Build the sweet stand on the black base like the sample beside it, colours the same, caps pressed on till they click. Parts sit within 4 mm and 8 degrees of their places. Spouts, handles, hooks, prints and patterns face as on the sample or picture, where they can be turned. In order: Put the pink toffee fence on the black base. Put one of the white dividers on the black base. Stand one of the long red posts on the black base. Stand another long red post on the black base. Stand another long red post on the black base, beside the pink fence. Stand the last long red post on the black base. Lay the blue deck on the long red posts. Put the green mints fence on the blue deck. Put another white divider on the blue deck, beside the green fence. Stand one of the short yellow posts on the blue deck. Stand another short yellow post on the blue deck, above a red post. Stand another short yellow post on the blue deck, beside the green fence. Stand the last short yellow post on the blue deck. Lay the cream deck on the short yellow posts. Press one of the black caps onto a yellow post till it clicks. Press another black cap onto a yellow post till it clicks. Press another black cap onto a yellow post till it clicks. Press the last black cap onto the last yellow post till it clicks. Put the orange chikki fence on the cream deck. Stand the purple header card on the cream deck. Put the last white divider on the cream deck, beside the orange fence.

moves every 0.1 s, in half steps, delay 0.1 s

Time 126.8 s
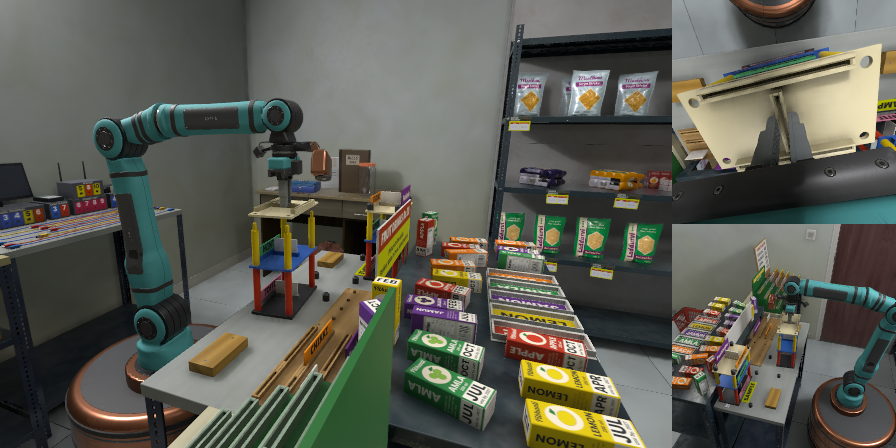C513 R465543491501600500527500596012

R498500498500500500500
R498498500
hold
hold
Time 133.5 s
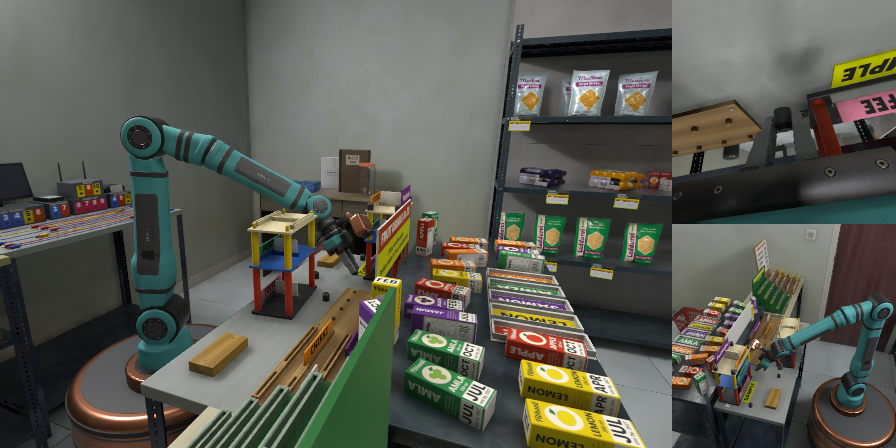C513 R516599523554581478539500592020

R438384499500538500500
R430384497498538500500
R426388498498540500500
R423390496500540502500
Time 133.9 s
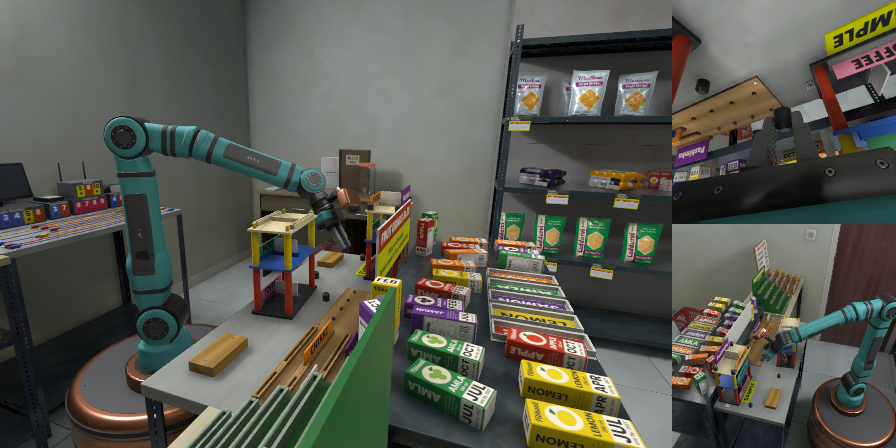C513 R507579523548581467558499582020

R421390492500540500500
R423390488500540502500
R424388480500540500500
R430390471500540502500
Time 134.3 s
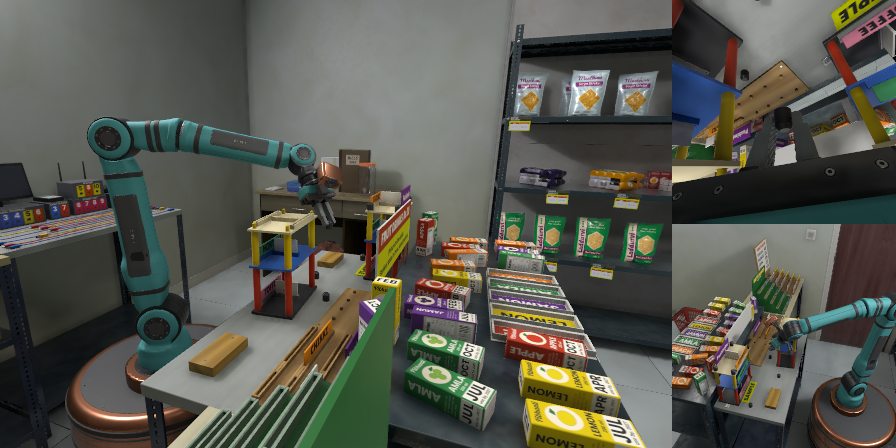C513 R494560521539581457575499566020

R442402452498538502500
R459422437498534502500
R478462442498526502500
R489496457500516500500
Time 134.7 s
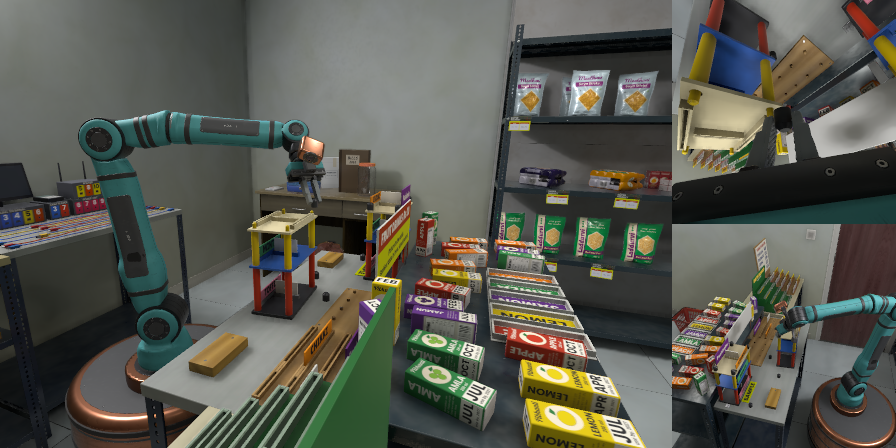C513 R484543514528582449588500547020

R494512478498508500500
hold
hold
hold
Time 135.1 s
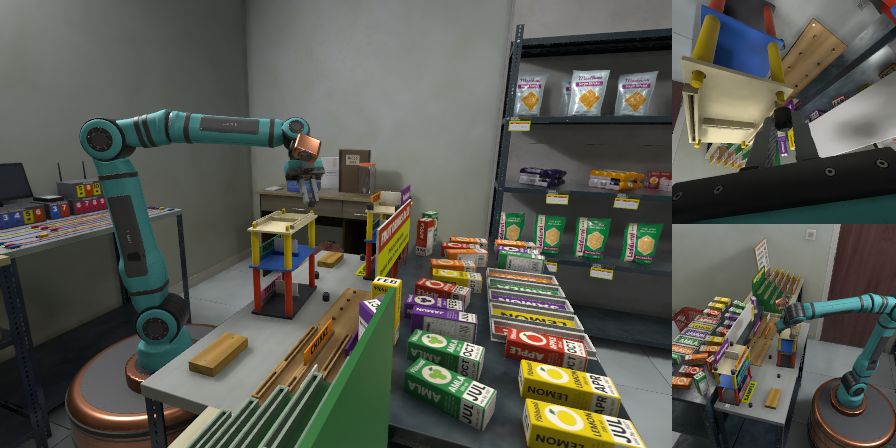C513 R482543509523581447591500540020

R498498500
R498500500
R498506500
R498514500
R498518500
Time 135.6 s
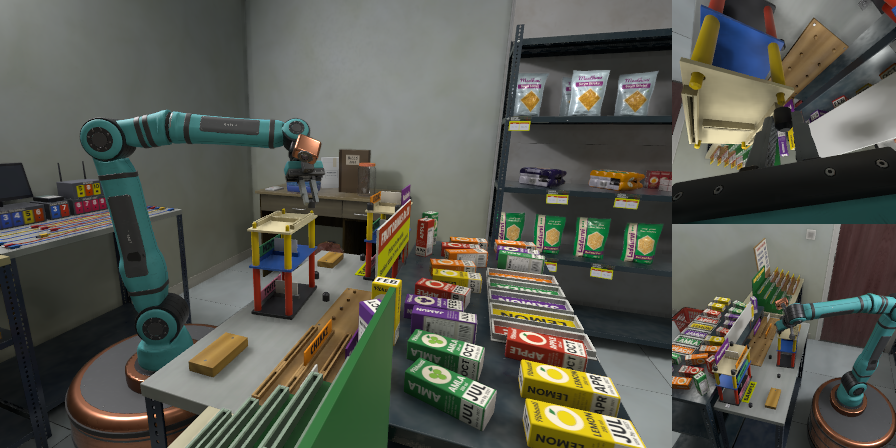C513 R482544509523581447591500540020

R498520500
R498522500
R498524502
R498520500502500500500
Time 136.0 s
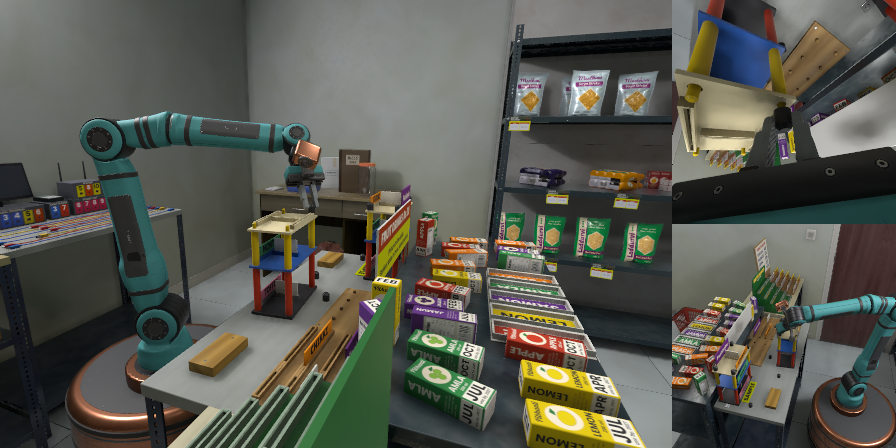C513 R482548509523581447591500540020

hold
hold
hold
R500512500
R500520498502500502500
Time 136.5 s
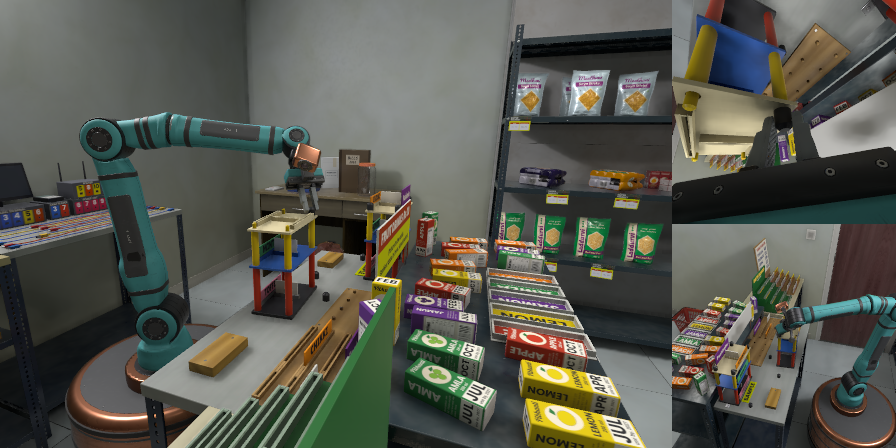C513 R482549509524582447591499540020

hold
R500520498
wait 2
R500508500
R498500500500500502518
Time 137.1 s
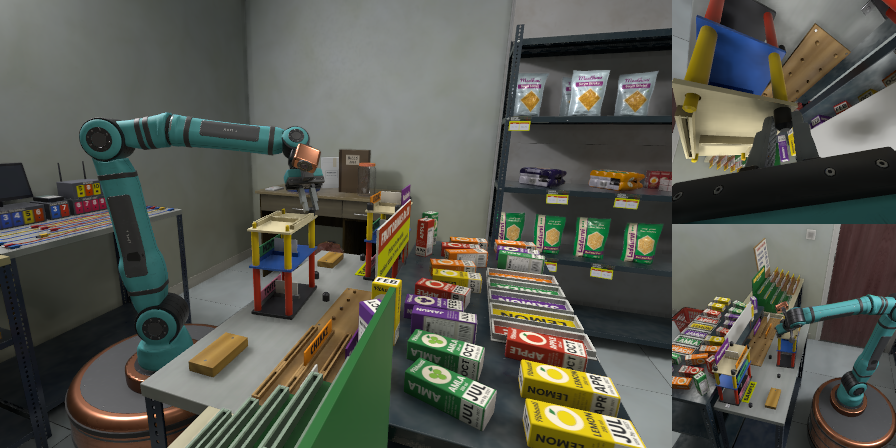C513 R482550509524582447591499540020

R498498500
hold
R496492502
hold
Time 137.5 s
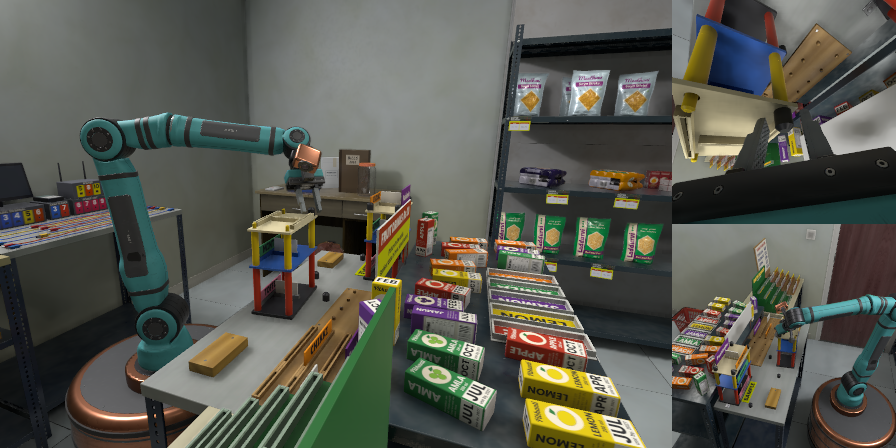C513 R482550508523582447591500540038

hold
hold
R498476502
R500456506
R514444525500502500500
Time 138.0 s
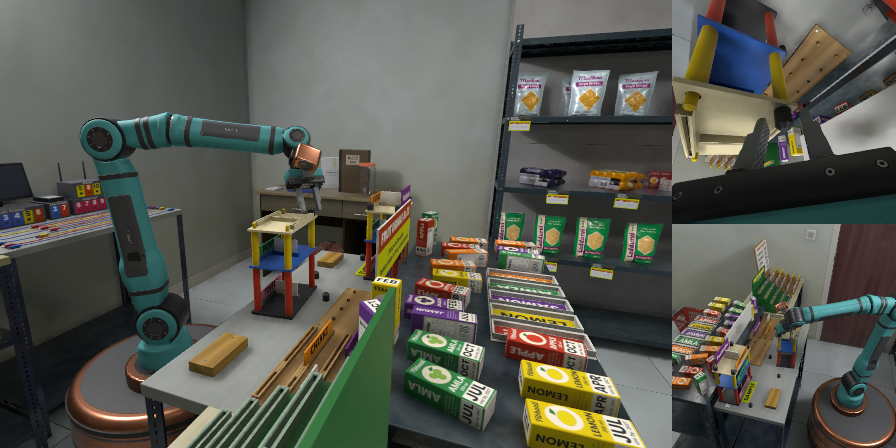C513 R482549509523582447591500540038

R530456550500504500500
R546492575500508500500
R553530588498510500500
R555560594498510500500
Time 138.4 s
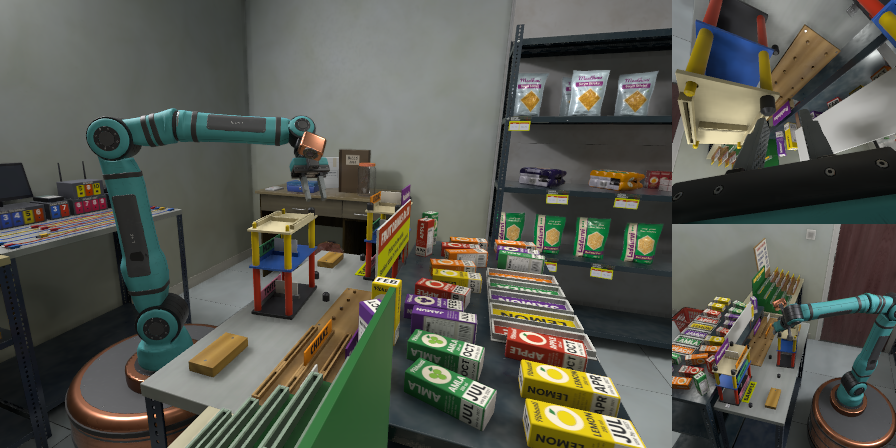C513 R487542515522582447592500538038

R555572594500510500500
R555576592502510498500
R555576592502510498508
R555576592500508500500
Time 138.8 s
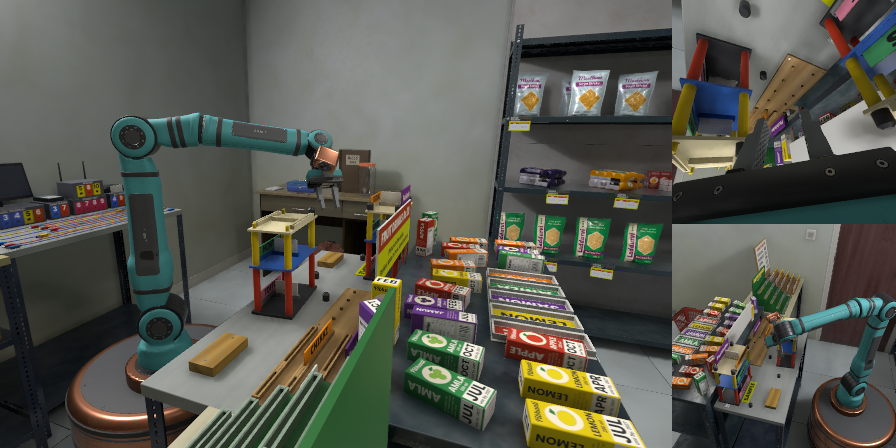C513 R497554532519581445595500532038

R553576592500508500500
R553576592500510500500
R553576592502510500500
R555576592502510500500
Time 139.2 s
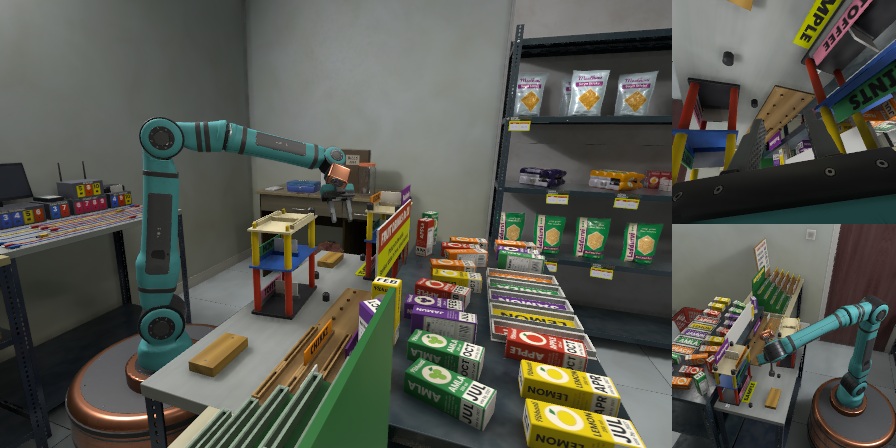C513 R507567547516581444596500527046

R555576592500510500500
R555576592500510500500
R553578590500510500500
R548580585502508500500
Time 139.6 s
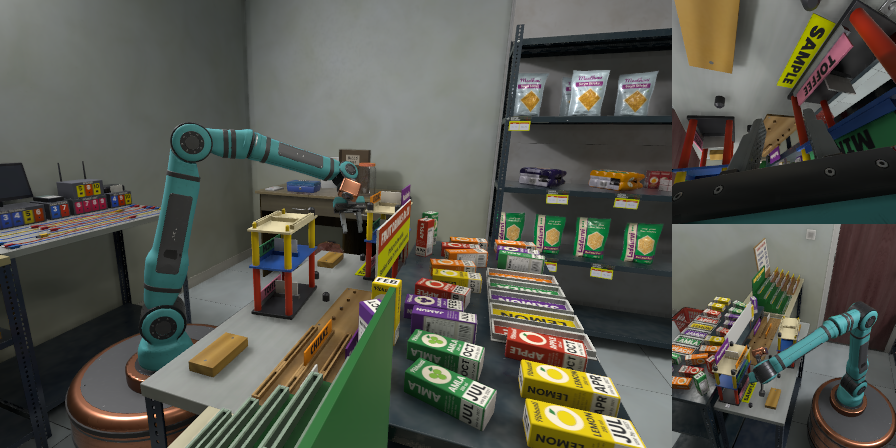C513 R518581564512581443598500521046

R544578575500508500500
R532568556
R519554535500504498500
R507532516
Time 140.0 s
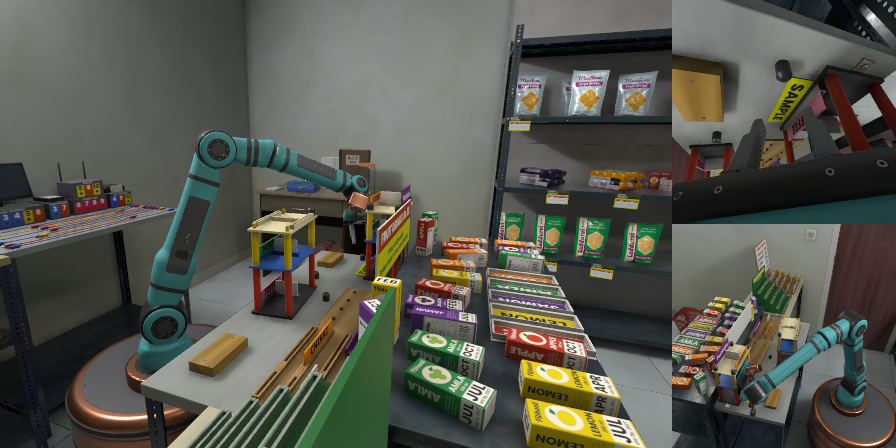C513 R526595577509581442599500516046

hold
hold
R498498502
hold
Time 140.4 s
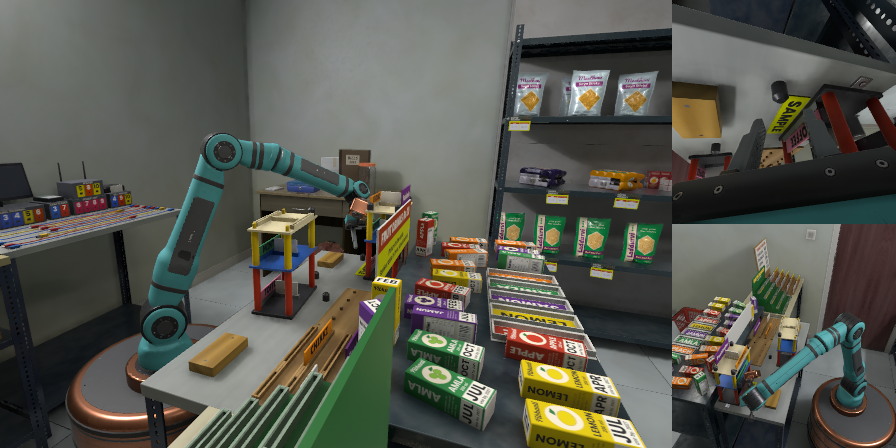C513 R527599579509581442599500515046

R498500502
R498518500
R498538500
R498550500
R498546500
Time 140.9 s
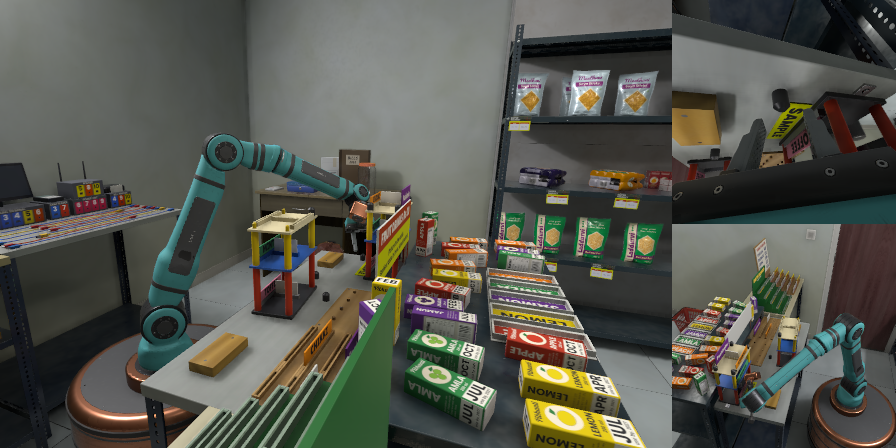C513 R527604579509581442599500515046

R498528500
hold
hold
R498496502500500500460
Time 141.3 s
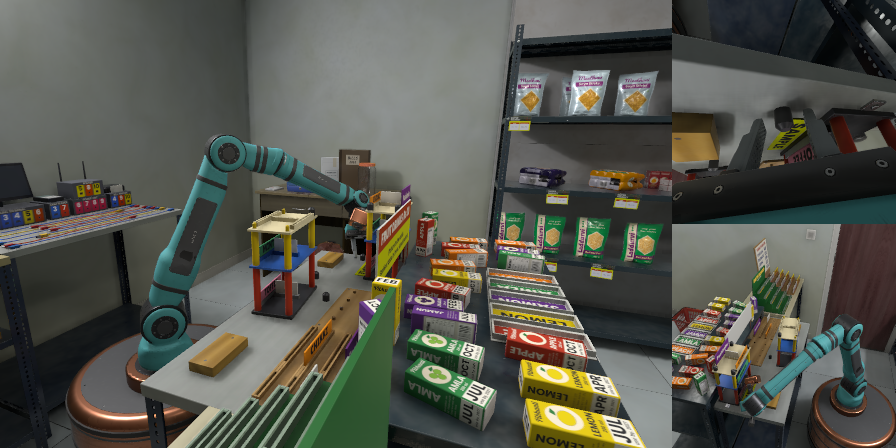C513 R527609579509581442599500515046

R498496502500500500460
R498498500500500500460
R498498500500500500478
hold
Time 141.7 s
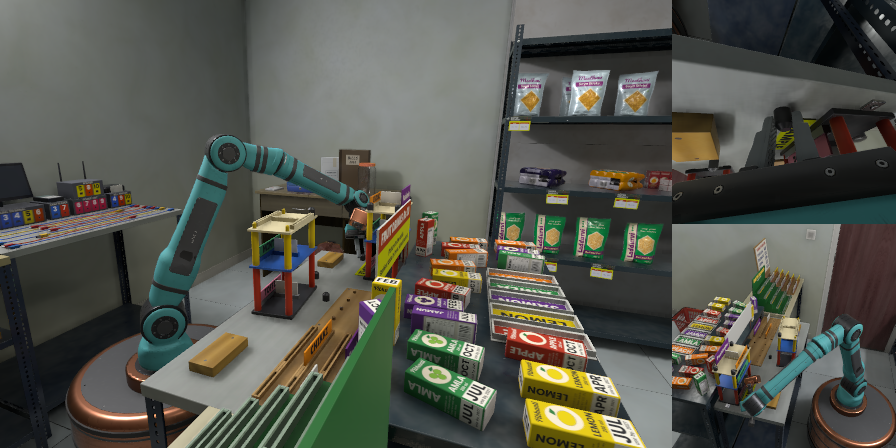C513 R527609579509581442599500515020

hold
R498476500
R494454496
R481426483500502500500
R461414465500504500500
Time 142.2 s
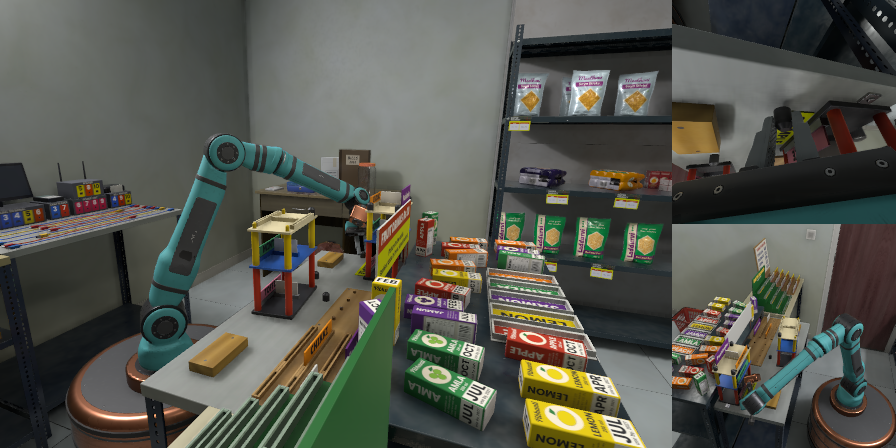C513 R527604579509581442599500515020

R442408444500506500500
R427410429500508500500
R418416422500510500500
R414418418500510500500
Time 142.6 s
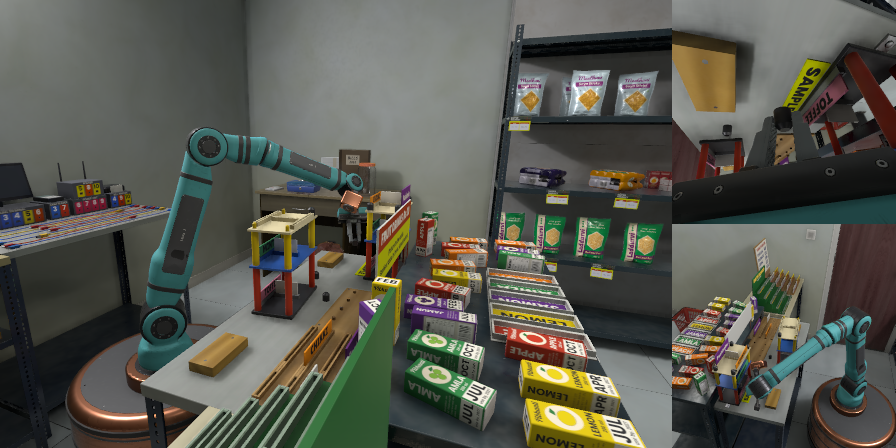C513 R517589569507581442599500512020

R414420418500510500500
R414420416498510500500
R414422416498512500500
R412420418498512500500
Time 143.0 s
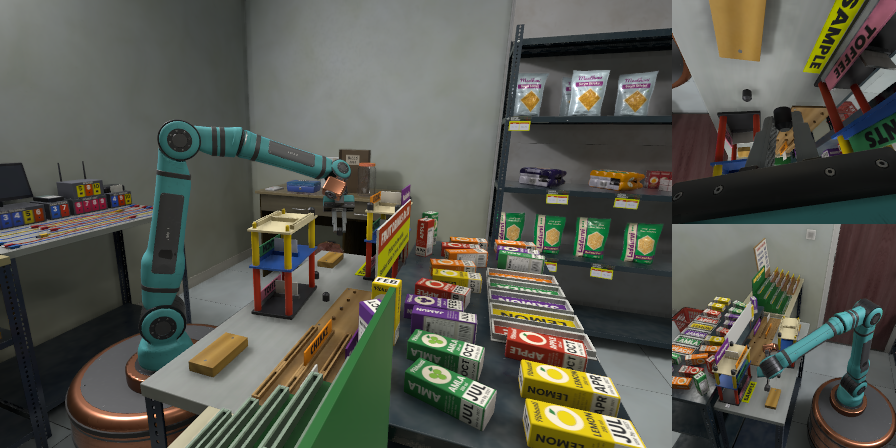C513 R502576555504581442600499506020

R412420416500510500500
R412420418500510500500
R414420416500510500500
R414422418498510502500
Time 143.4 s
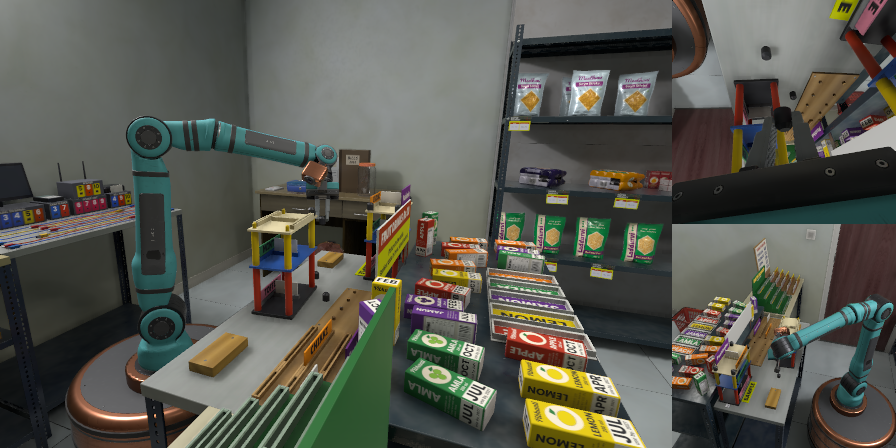C513 R487562540500582442600499499020

R414422416498510502500
R412422418498510500500
R414426418498510500500
R416436422498510500500
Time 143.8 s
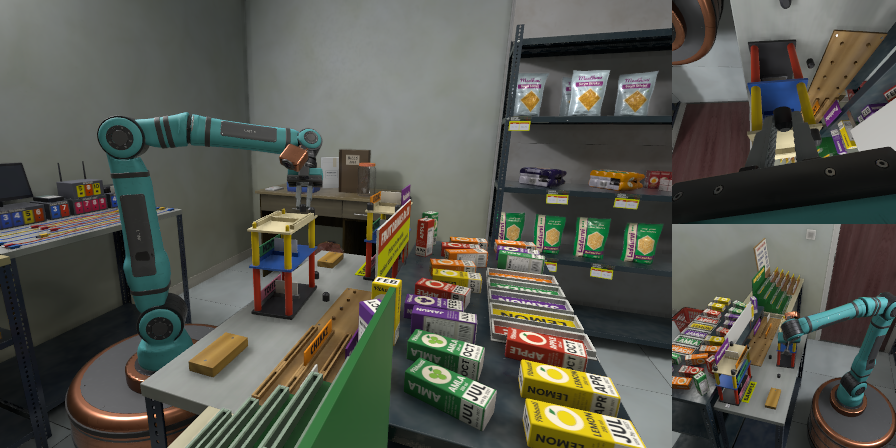C513 R472549526496581442600500493020

R433462437
R450486454500504500500
R472498474500502500500
hold
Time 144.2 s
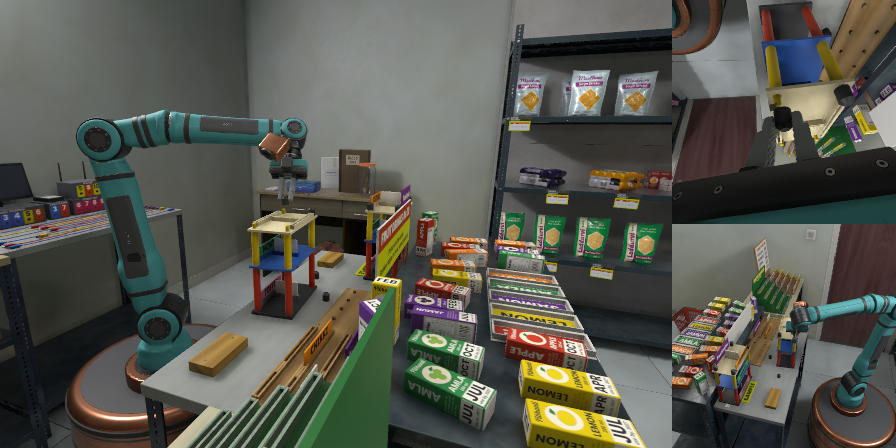C513 R461543515494581442599500490020

hold
R498498502
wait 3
R498506500
R496514500
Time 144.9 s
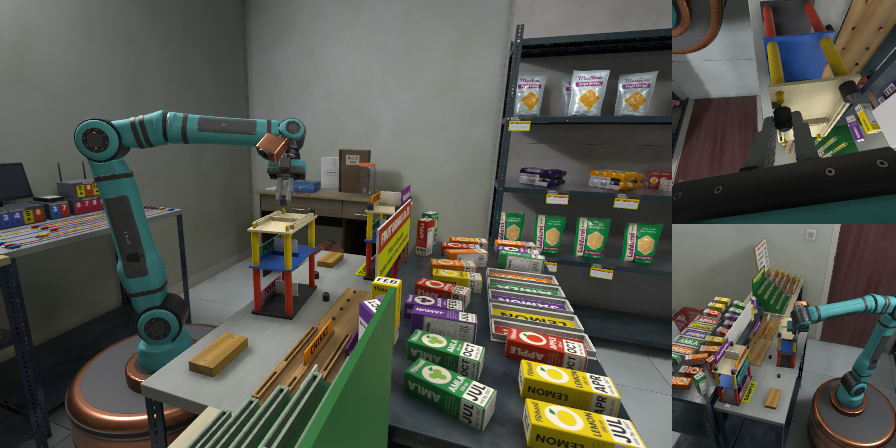C513 R461543514494581442599500489020

R496520500
R496522502
R498524502
R498524500
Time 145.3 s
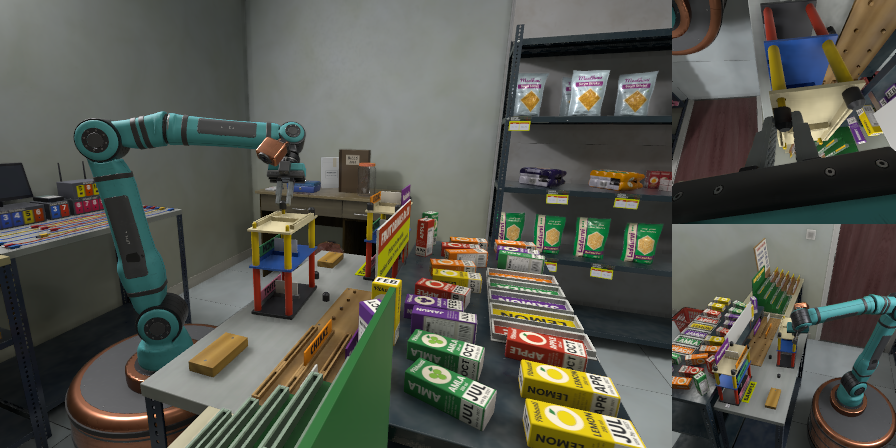C513 R460546514494581442599500489020

R498518500
hold
hold
hold
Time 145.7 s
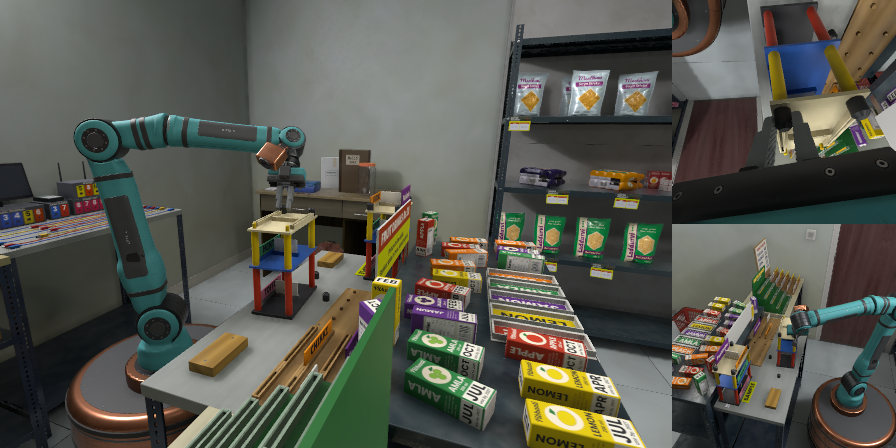C513 R461549514494581442599500489020

R498512500502500500500
R500520498504500500500
R500522498
hold
hold
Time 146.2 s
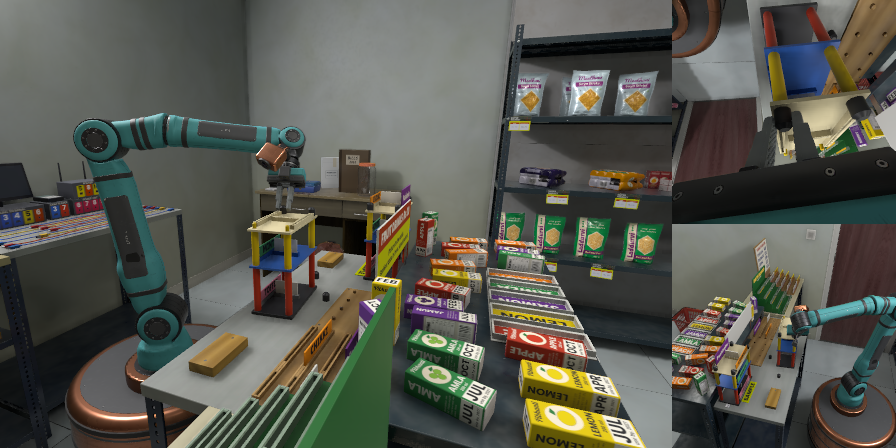C513 R461550514494581442599499489020

R498510500502500500500
R498500500500500500518
R498498500
hold
hold
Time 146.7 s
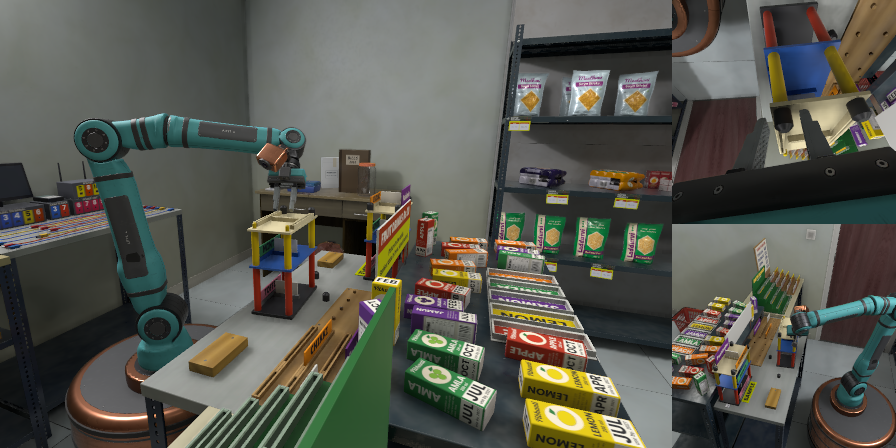C513 R461550514494581442599500489038

hold
hold
R498474502
R500452502502498500500
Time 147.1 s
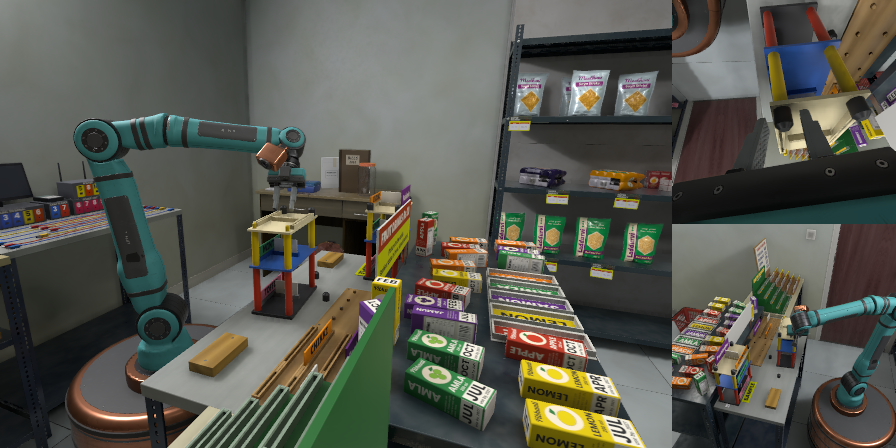C513 R461550514494581442599499489038

R511436511506488500500
R528438520514476499500
R544464531520466501500
R557492538522462502500
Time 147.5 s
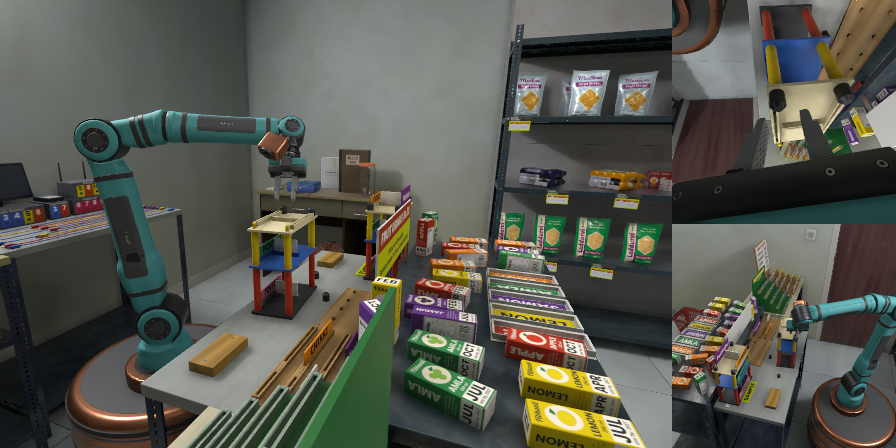C513 R463541516498583445600500495038

R559520544522460502500
R559532544524460502500
R553542542524460504500
R549550536525460506500
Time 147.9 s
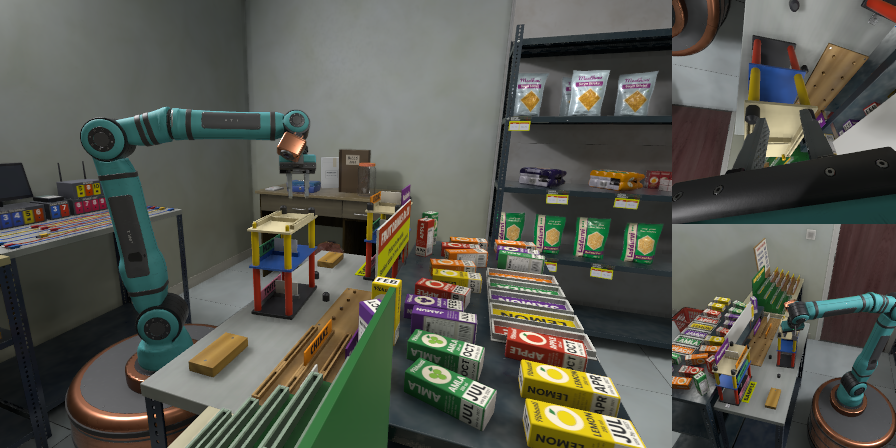C513 R473542523508590457598500519038

R541558533523458506500
R534562530523458508508
R526566526523460510500
R520570523521460510500
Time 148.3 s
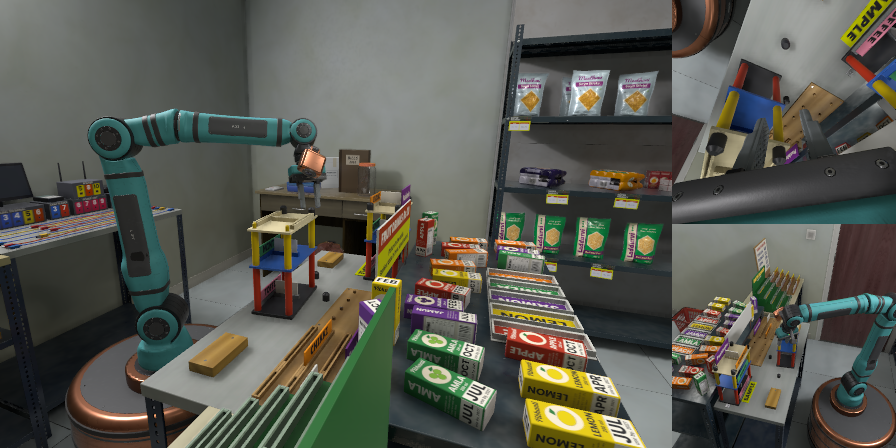C513 R481552529512596473590500543042

R511572519521460512500
R505574514521460512500
R501576510519460515500
R499576508517460517500
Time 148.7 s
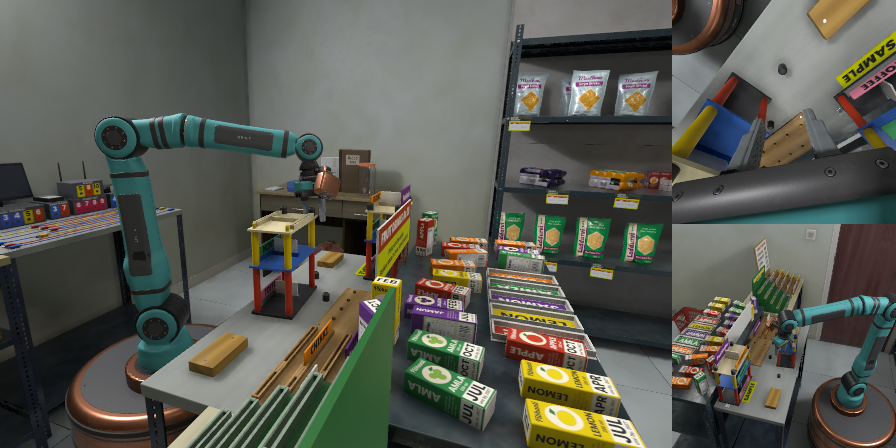C513 R484565532509599488577500563046

R496586506513466515500
R494598504511472511500
R494612502507484508500
R494614500
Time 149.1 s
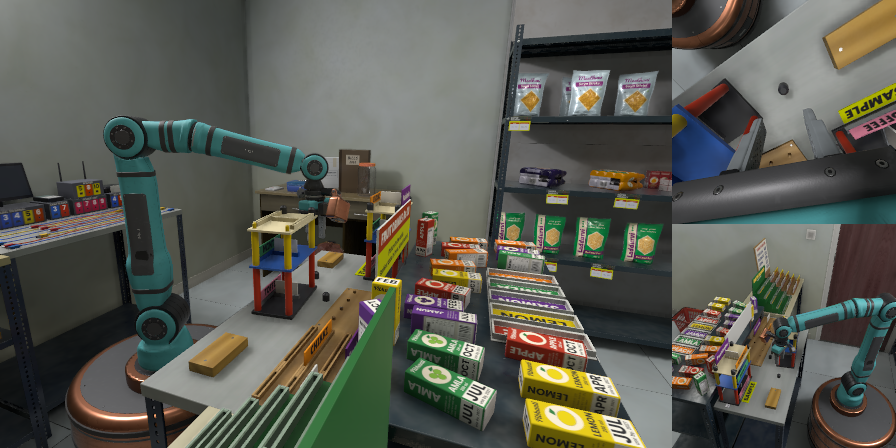C513 R485580533501600498562500579046

R496596500
R498572500
R498538500
hold
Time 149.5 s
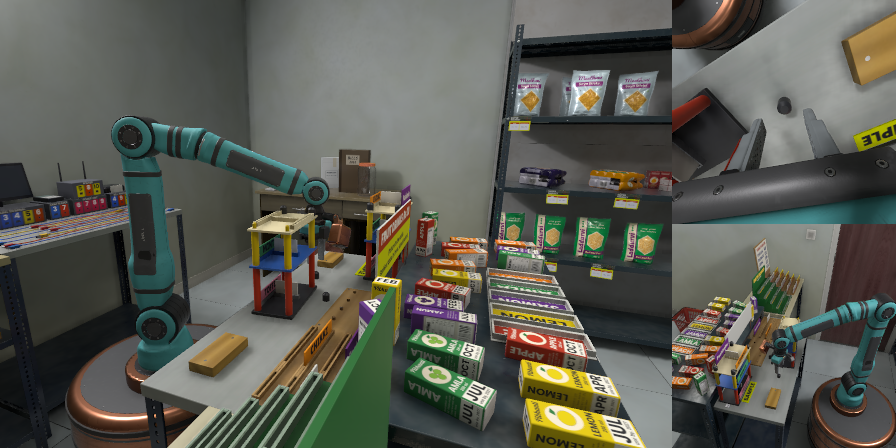C513 R484598533500600500559500581046

R498502500
hold
hold
R498518500
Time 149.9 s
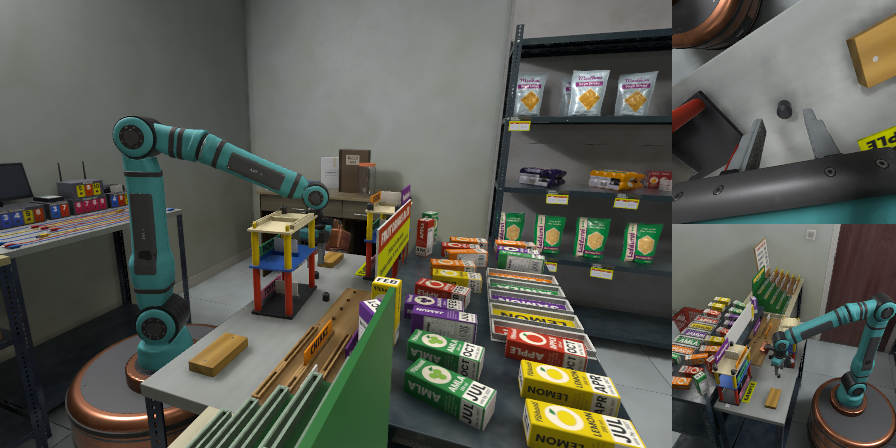C513 R484601533500600500559500580046

R498538500
R498550500
R498546502
R496530502
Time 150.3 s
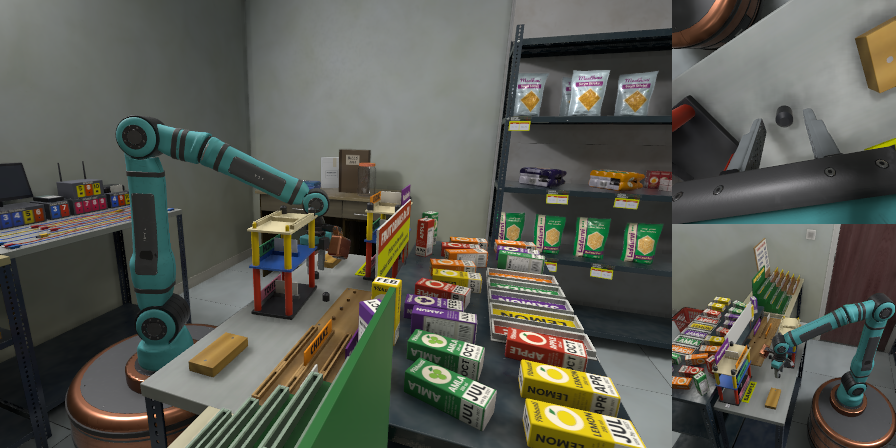C513 R484607533500600500559500580046

hold
hold
R498496500500500500460
R498496500500500500460
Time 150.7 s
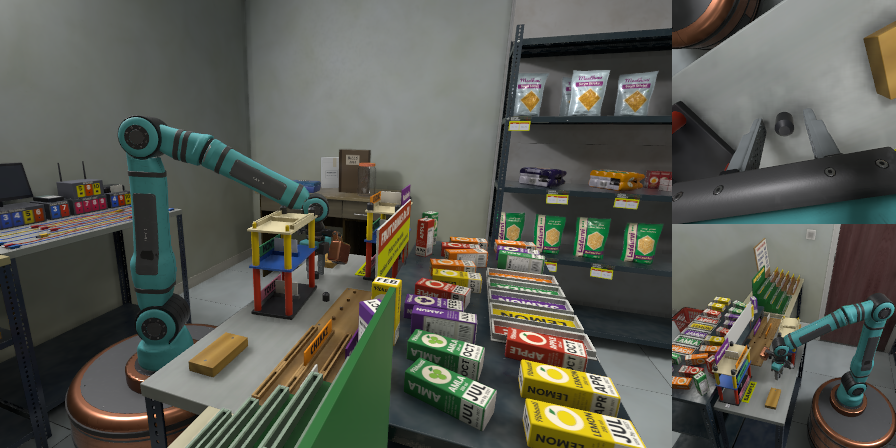C513 R484610533500600500559500580045

R498498500500500500465
R498498500
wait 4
R498476500
R498452500
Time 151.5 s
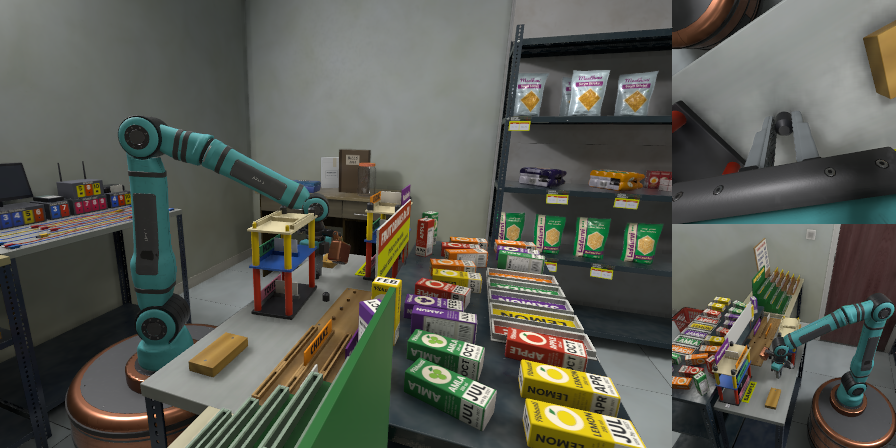C513 R484610533500600500559500580020

R498418500500502498500
R498396500500506498500
R498374500500512500500
R498364500500516500500
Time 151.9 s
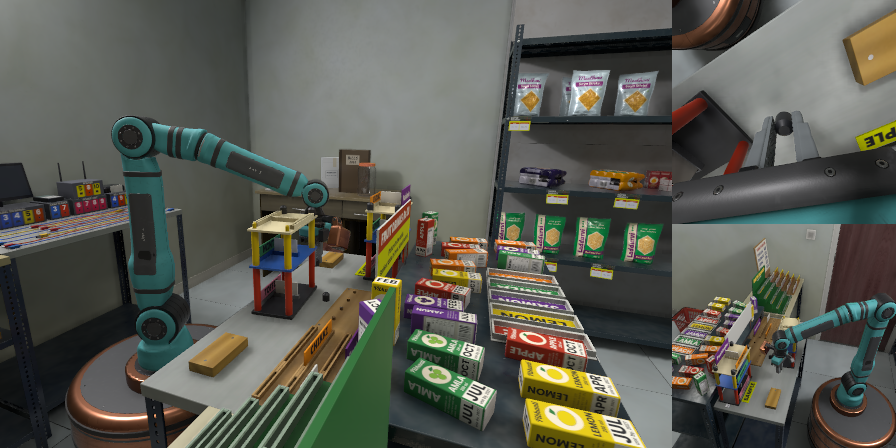C513 R484596533501600500561500579020

R498358500500518500500
R498358500500518500500
R496356496500518500500
R491358489500516502500
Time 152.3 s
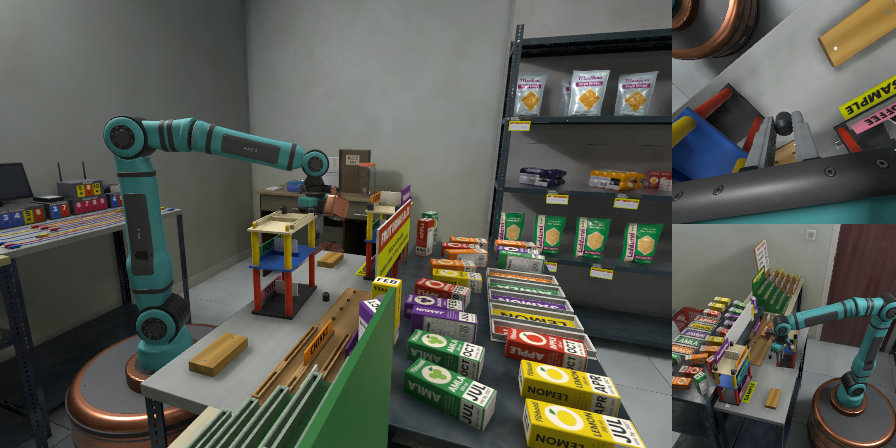C513 R484572533501600500569500572020

R480368467500518502500
R466380446500518500500
R452406419500518500500
R440430400500518500500
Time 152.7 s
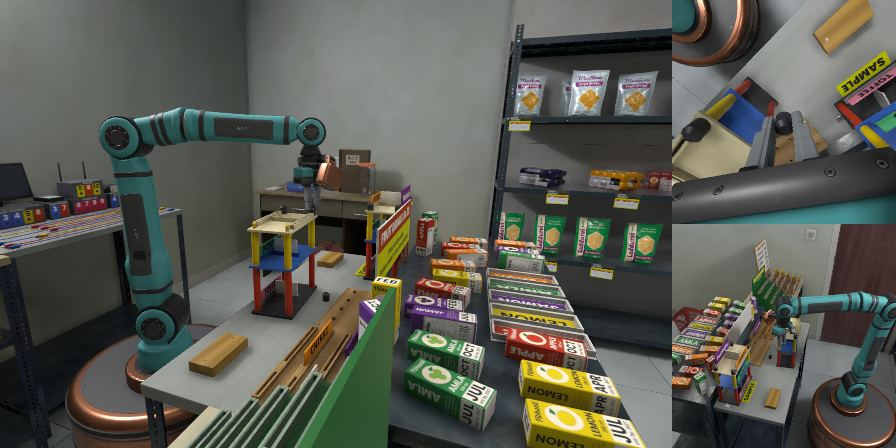C513 R481550527500600500577499564020

R433460387500518500500
R429476381498518500500
R427486377498518500500
R427490375498518502500
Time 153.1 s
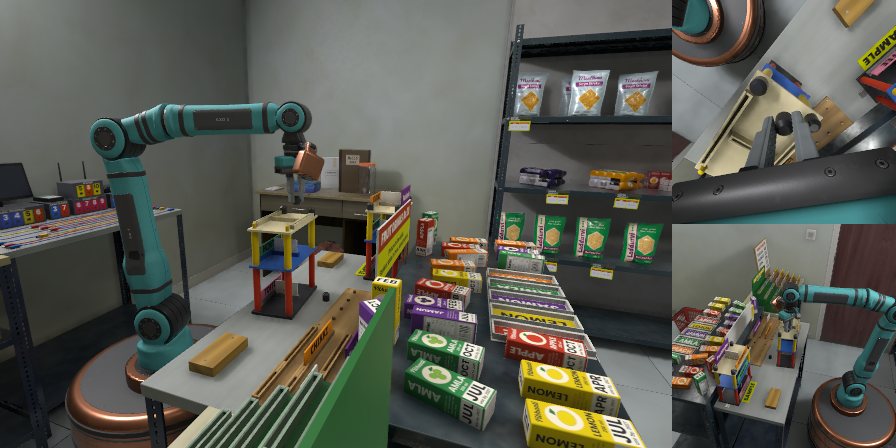C513 R469542508501600501583499556020

R429492375498518502500
R429494377498516500500
R431498381498516500500
R434504389498516500500
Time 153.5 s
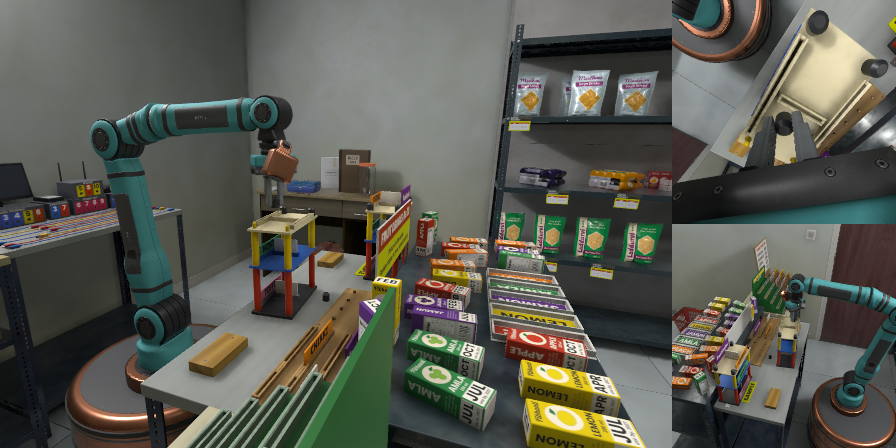C513 R457541486501600501589499546020

R447516412
R463524439498506502500
R482522467
R493512486498502500500
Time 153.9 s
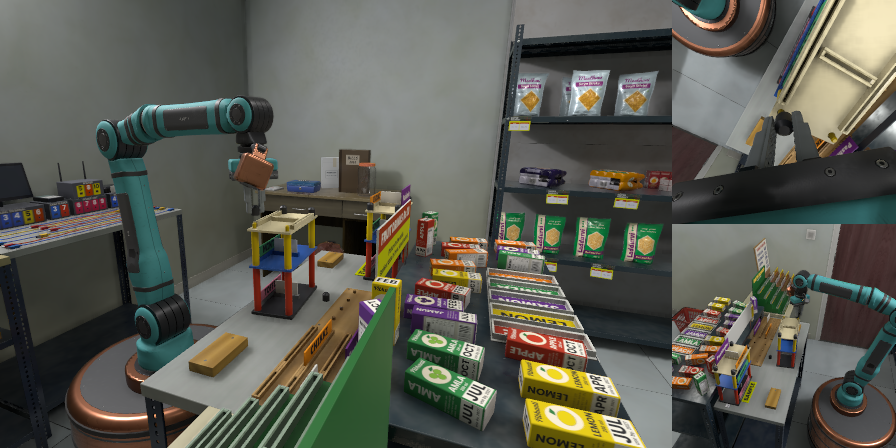C513 R448544472500600501591499541020

hold
hold
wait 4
R500500502
hold
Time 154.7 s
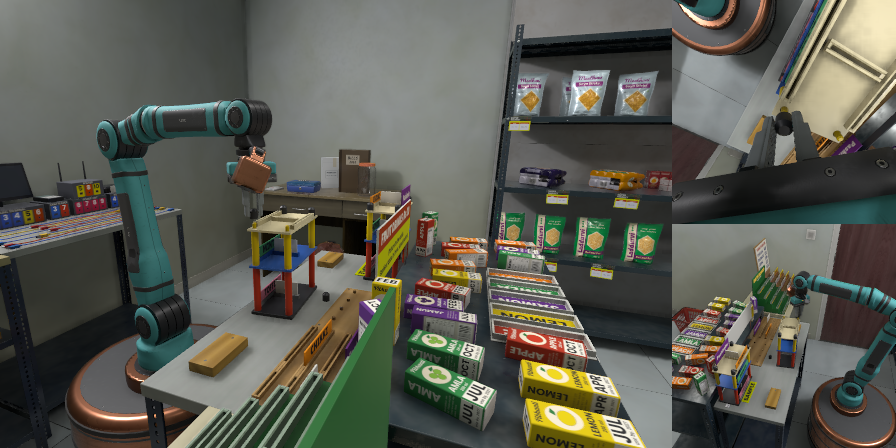C513 R448545471500600500592499540020

hold
hold
R498506502
R498512502
R498518502
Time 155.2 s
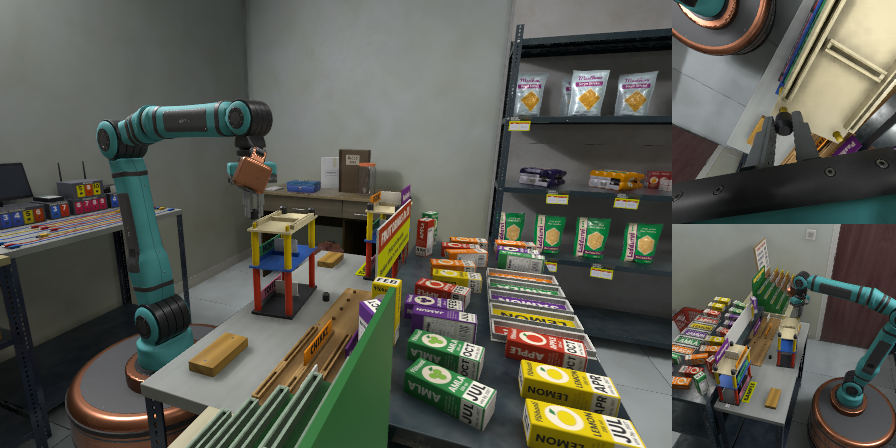C513 R448545471500600500592499540020

R498520502
R498524502
R498526500
R498518500
